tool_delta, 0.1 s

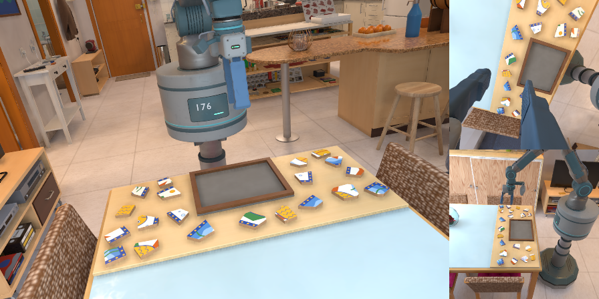R 0 231 748, 0 100 -1, -19 1 98, 60. Base. Camera 1295, -5 43 90, 99 11 0

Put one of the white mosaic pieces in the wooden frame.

R500500502 B500500500
